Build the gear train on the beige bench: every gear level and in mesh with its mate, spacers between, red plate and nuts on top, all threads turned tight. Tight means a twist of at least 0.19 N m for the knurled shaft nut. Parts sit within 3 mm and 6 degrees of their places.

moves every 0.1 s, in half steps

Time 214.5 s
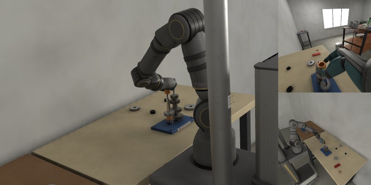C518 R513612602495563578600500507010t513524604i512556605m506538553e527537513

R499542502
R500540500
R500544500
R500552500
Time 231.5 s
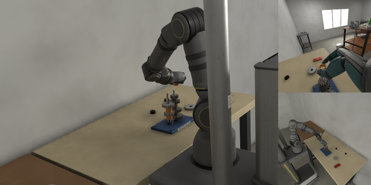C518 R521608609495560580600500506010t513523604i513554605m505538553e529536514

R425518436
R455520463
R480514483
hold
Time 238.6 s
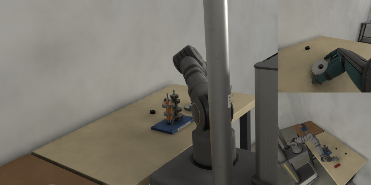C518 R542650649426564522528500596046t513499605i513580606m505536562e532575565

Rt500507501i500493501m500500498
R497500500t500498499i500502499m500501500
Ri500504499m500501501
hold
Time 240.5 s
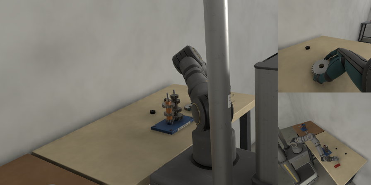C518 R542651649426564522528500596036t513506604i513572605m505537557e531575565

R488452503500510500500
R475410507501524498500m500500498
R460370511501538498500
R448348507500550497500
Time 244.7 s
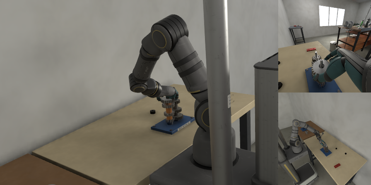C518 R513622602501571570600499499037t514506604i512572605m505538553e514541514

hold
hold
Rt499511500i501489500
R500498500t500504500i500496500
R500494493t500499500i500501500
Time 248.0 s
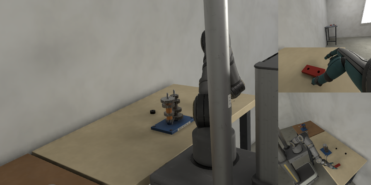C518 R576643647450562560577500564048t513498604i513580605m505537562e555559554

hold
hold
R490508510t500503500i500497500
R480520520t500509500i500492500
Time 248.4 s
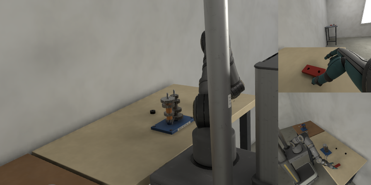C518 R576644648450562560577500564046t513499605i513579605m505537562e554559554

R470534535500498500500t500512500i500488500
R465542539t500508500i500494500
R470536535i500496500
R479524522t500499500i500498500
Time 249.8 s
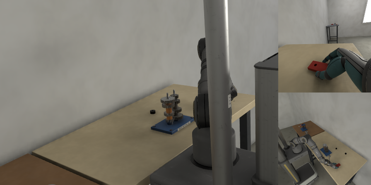C518 R570651654449562560576500565020t513516605i513560606m505537562e552566560

Rt499504500i500495500
Rt499501500i500499500
Rt500507499i501493498
Rt501514497i502486496m500500497
Rt501520495i502481494
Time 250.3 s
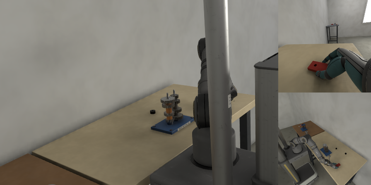C518 R570651654449562560576500565017t513518605i513558605m505537561e552566560

hold
Rt501520495i502481494m500500497
Ri503481494
R498494499m500500497
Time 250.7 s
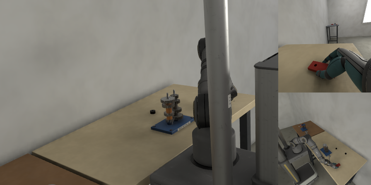C518 R570651654449562560576500565016t513518605i512557605m505537557e552566560

R497484498500498500500
R486468492500488500500t502520494m500500498
R468448479500472500500e509462470
R446434466500456500500m500500498e515450459
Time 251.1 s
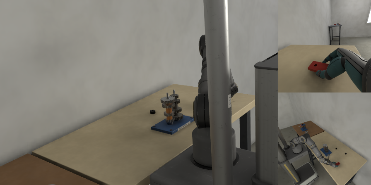C518 R567645652445562555570500571016t513519604i512557605m505537555e553563557

R425424456500444500500
R410418450500436500500
R396410445500430500500t502519495m500501499
R388402440498424499500
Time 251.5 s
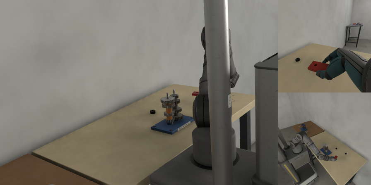C518 R552632644429562534542499591016t513519604i512557605m505537553e554555550

R383396436498422499500
R385398434498418499500
R389402432500418500500
R398416429499416502500
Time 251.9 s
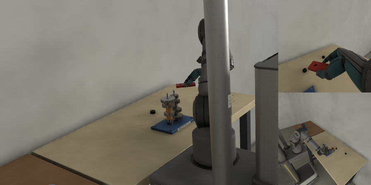C518 R534616632422563500499499600016t513519604i512557605m505538553e551548543

R409430428499416502500
R422450427497416500500
R433466425498416499500
R446486424500418500500
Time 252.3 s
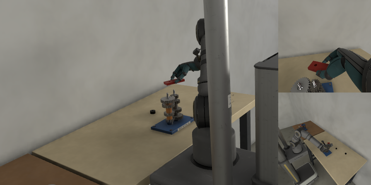C518 R522608619431563465455500589016t513519604i512557605m505538553e549548544

R458504428500422500500
R470516439499436502500
R480522459499454502500
R490520476499474502500
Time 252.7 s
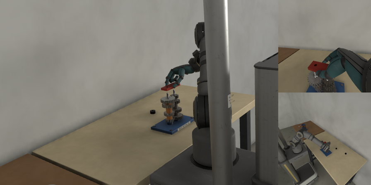C518 R517610609446563444428500569016t513519604i512557605m505538553e548552548

hold
hold
hold
hold
R497504500500498500500
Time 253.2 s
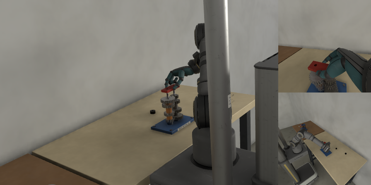C518 R517611608448563442425499567016t513519604i512557605m505538553e548553549

R496510499502498501500
R497514498
R498516499
R500522500
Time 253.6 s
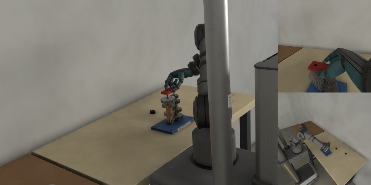C518 R517614608448563442425499566016t513519604i512557605m505538553e548553550

R500528500
R499528502
R497526500
hold
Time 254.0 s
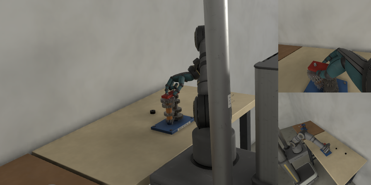C518 R517618608448563442425499566016t513519604i512557605m505538553e549555551

hold
R500502500
hold
hold
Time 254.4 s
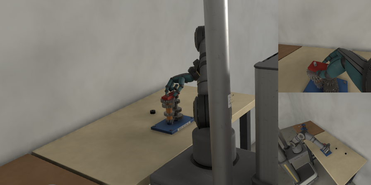C518 R517619608448563442425499566016t513519604i512557605m505538553e549555552

hold
hold
R498500499
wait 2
R500498497t500515496i502485496
R500496500t500505499i501495499
R502492501t500499500i500501500
R505482506t500499500i500501500
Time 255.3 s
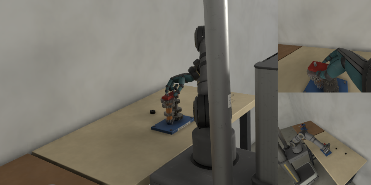C518 R517618608448563442425499566018t513518604i512559605m505538553e549555552

R512458514t500498500i500502500
R518434523t500498500i500502500
R518428520t500495500i500506500m500499503
R512436514t500496500m500500505
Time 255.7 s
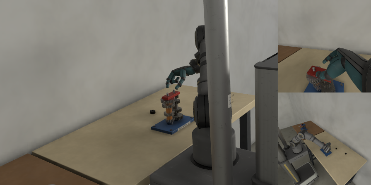C518 R519610611448563442425499566022t513515604i512562605m505538554e549555551

R505460506t500498500m500500505
R500478503m500500505
Rm500499504
Rm500499504
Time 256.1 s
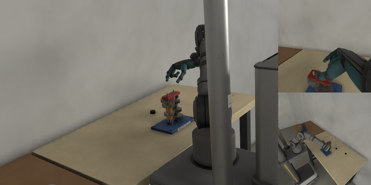C518 R520605611448563442425499566026t513513604i512565605m505537560e549554550

Ri501500500
hold
B500497500
B499490500
B497479500
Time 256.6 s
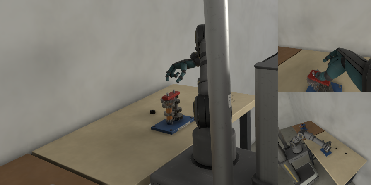C518 R521605612448563442425499566025t513513604i513565605m505536562e550554551

B495467500
B494456500
B493447500
B492440500
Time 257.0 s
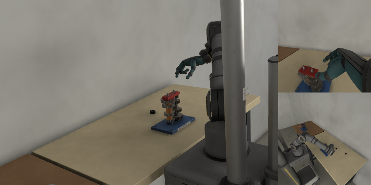C518 R534605623448563442425499566025t513513604i513565605m505536562e563554562

B491434500
B490431500
B490430500
B490431500
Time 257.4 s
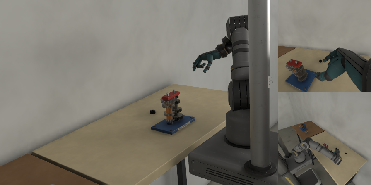C518 R555605641448563442425499566025t513513604i513565605m505536562e584554580

B491434500
B492439499
B493446499
B494455500
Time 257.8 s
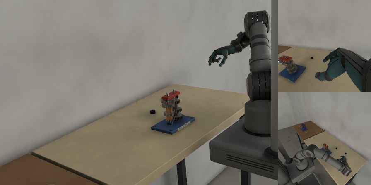C518 R575605658448563442425499566025t513513604i513565605m505536562e603554597

B495465500
B497477500
B498488500
hold
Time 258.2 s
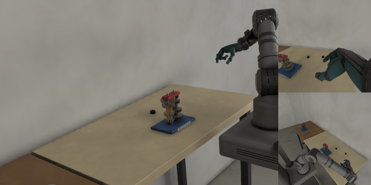C518 R583605665448563442425499566025t513513604i513565605m505536562e612554604

hold
hold
hold
hold
Rt500499500i500502500m500500501
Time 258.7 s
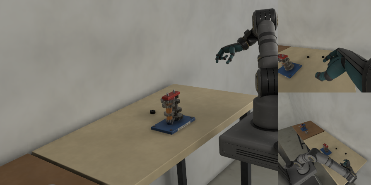C518 R583605665448563442425499566025t513513604i513565605m505536562e612554604

Rt500493501i501509501m499502513
Rt500484501i504516501m499513531
Rt500480499i505517500m499540540
Rt500483498i505515498m501550529
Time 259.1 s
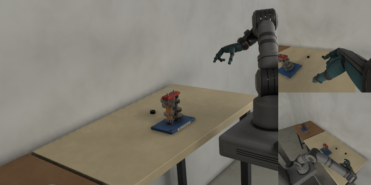C518 R583605665448563442425499566052t512499606i516581606m504548593e612554604

Ri504509498m501537512
Rm501521501
hold
Rm500505500
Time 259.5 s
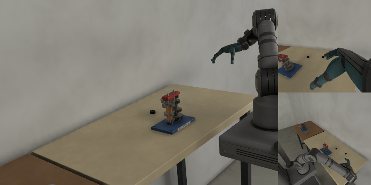C518 R583605665448563442425499566081t512490603i520588605m505588605e612554604

hold
R496500502t500506501i500498501m500498500
R483500517510504503500t500512501i500492501m500492500
R463498538524506505500t500516501i500488501m500488500
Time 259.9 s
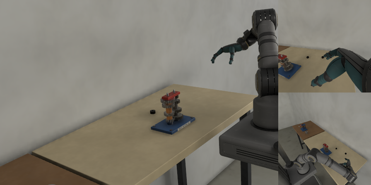C518 R582605666447564444426497567073t513498604i520583606m505584605e612554604

R436496565539512508500t500513500i500489500m500488500
R413492587552518510500t500512500i500490499m500488500
R399488603559524510500t500507500i500490500m500488500
R392484610562530510500t500506500i500501500m500499500
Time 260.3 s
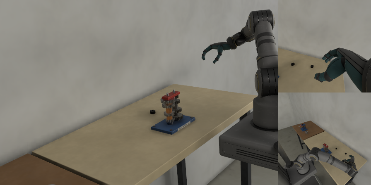C518 R568604681439573468433474569046t513511604i520570605m505570605e609555605

R392480612560536509500t501511499i500498500m500498499
R391478614560540506500t500502500i500496500m500496500
R392476612556548501500i500496500m500495500
R394480611551554497500i500495500m500496500e464508506
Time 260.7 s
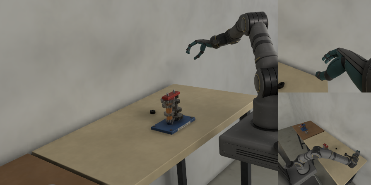C518 R550601700434575507449449569040t513514604i520568606m505567605e603556607

R400490598541560490500t500505500i500498500
R407504581530562485500t500499500
R420522556515558479500t500499500i500499500
R429540530500554473500
